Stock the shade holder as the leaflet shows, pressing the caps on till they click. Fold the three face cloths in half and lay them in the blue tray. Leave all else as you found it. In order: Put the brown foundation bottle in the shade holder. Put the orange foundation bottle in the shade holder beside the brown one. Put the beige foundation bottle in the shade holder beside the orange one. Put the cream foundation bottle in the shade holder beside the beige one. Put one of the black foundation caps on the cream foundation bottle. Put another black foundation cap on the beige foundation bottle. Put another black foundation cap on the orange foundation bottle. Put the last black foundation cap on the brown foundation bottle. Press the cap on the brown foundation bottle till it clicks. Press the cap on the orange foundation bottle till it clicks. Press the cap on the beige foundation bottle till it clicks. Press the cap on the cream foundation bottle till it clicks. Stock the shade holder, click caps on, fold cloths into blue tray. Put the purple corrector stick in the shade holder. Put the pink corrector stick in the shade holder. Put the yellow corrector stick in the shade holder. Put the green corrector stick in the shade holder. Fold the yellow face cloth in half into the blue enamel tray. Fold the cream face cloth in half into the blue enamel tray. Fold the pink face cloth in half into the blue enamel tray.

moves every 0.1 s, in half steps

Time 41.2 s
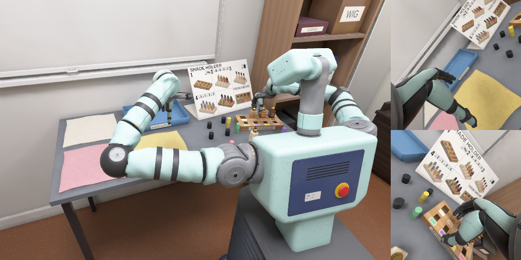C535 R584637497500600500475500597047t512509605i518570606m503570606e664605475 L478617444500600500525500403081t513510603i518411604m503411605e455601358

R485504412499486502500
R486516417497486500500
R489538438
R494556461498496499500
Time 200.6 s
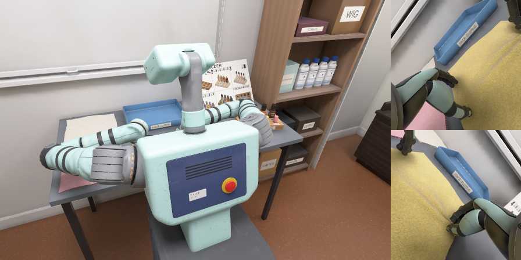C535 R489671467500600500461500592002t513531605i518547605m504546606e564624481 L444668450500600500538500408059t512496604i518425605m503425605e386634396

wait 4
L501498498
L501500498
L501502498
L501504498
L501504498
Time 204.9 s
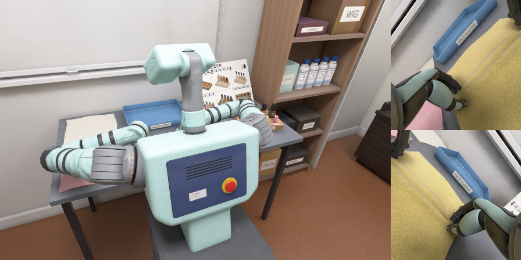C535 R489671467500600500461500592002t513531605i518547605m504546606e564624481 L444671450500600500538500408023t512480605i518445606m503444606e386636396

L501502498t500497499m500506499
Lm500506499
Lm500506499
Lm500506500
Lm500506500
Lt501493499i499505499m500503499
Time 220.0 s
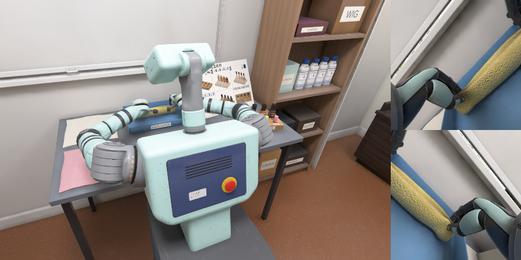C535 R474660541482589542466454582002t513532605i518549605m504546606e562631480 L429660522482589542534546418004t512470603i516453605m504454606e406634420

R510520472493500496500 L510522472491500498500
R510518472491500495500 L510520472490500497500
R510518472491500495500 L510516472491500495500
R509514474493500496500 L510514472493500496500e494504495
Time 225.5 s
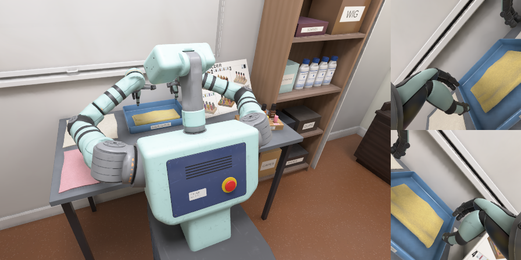C535 R479632522494599513462486592041t513512604i518567605m503566605e562613483 L434632503495599514537514408043t513488605i518433606m504433605e401620421

R501498498
hold
hold
hold
R501498498
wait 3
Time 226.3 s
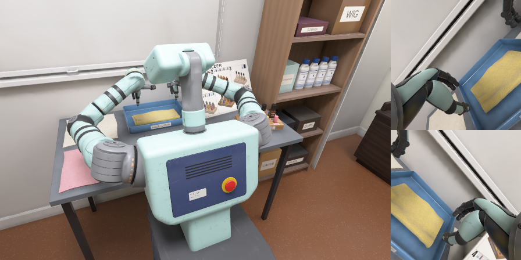C535 R479633522494599513462486592041t513512604i518567605m503566605e562613483 L434632503495599514537515408043t513488605i518433606m504433605e401620421

B500503500
B500511500
B500521500
B500532500
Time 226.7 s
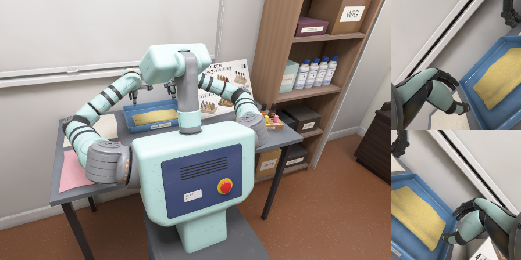C535 R476633521494599513462486592041t513512604i518567605m503566605e557613481 L430632502494599513537515408043t513488605i518433606m504433605e397620419

B500543500
B499551500
B499557500
R501496496 B500561500
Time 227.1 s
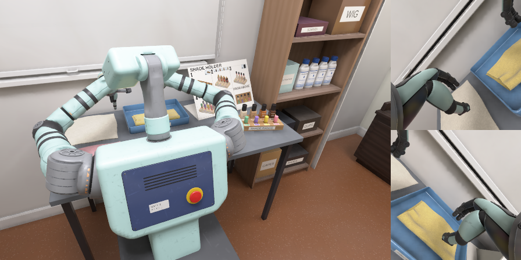C535 R452632510494599513462486592041t513512604i518567605m503566605e537613473 L406632491495599514537515408043t513488605i518433606m504433605e376620410

B500564500
L498498499498500499500 B500564501
B500563501
B499559500
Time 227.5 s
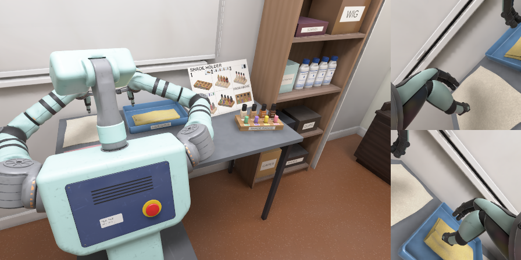C535 R425633500494599513462486591041t513512604i518567605m503566605e511613462 L379632481495599513537514408043t513488605i518433606m504433605e351619400

B499553500
L507496498 B500545500
B500535500
B500525500
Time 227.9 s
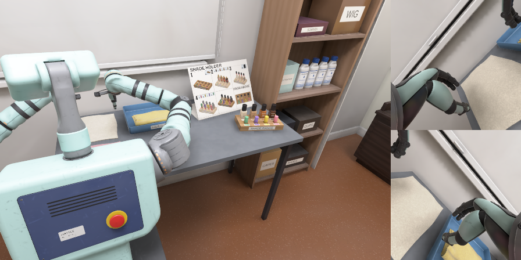C535 R408633492495599513462486591041t513512604i518567605m503566605e493613454 L362633473496599513537514408043t513488605i518433606m504433605e332619392

B500514500
hold
hold
hold
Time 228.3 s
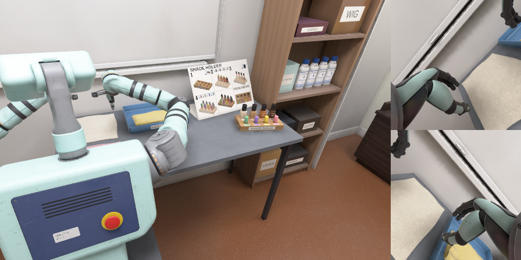C535 R407633492494599513462486592041t513512604i518567605m503566605e489613453 L361632473495599513537514408043t513488605i518433606m504433605e329619391

hold
hold
R496504502t500495500i500505500m500505500 L496506502t500505500i500495500m500495500
R494514508498500499500t500491500i500509500m500509500 L494514508498500499500t500509500i500491500m500491500
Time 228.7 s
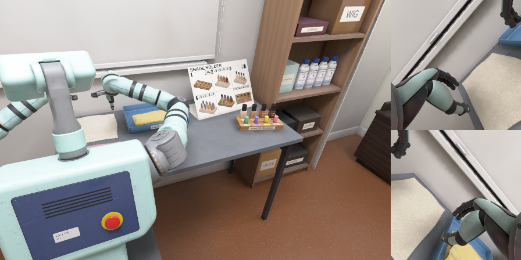C535 R406634492494599513462486591046t513510604i518569605m503569605e489613453 L360634473496599513538513408048t513491605i518430606m504430605e329620391

R491522511 L491520514
R488526514496500499500 L489526517497500500500
R486532517496500499500 L485532518496500499500
R485536521497500497500 L483536523496500499500
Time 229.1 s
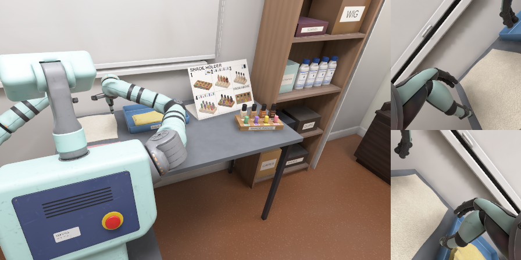C535 R403641496496599509462490592059t513504604i518575605m503575605e485616453 L357641478496599509538510408060t513497605i518424606m504424605e330622391

R481542523497500497500 L481542526496500499500
R479546524496500499500 L480548527497500497500
R481550526494500498500 L478550529497500497500
R481552526494500498500 L480550527494500498500
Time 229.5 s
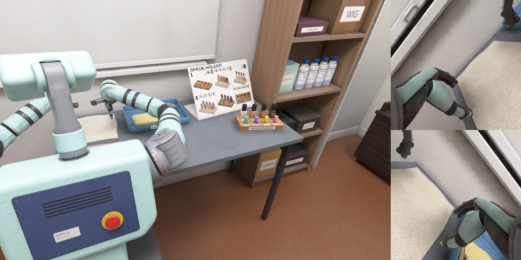C535 R398652502498600505462495592059t513503604i518575605m503575605e479621452 L353652485498600505538505408060t513497605i518424606m504424605e333626393

R483550520496500499500 L483550523496500499500
R487546515497500497500 L487548518497500500500
R492542509498500499500 L494542510497500497500
R495538503497500500500 L496538505
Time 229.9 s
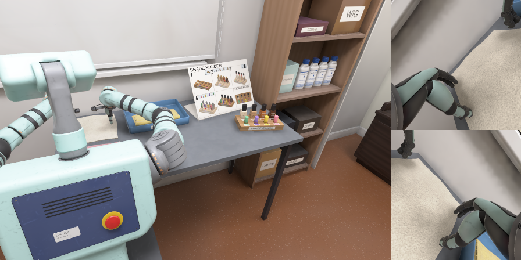C535 R396663506500600502462498592059t513503604i518575605m503575605e473625450 L350663489500600502538502407060t513497605i518424606m504424605e337628394

R500532500 L500532500498500499500
R500526497 L500526497
R501520498500500500500 L500518497499500502500
R503514497498500499500 L501512498
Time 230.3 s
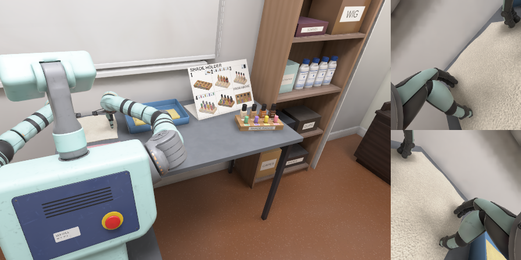C535 R396669506500600500462500592059t513503604i518575605m503575605e471628449 L350669489500600500538500407060t513497605i518424606m504424605e339631394

R501506496 L503506497
R500502497 L501504496
R501500498 Lm500501500
L500500497t500492500i500505500m500504500
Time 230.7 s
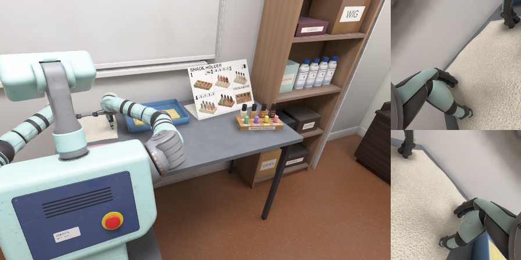C535 R396671506500600500462500592059t513503604i518575605m503575605e471628449 L350670489500600500538501407061t513497605i518424606m504424605e339631394

Lt501484499i500511500m500507499
Lt501480499i500513500m500508499
Rm500501500 Lt501485498i500510499m500508499
Li500509499m500509500
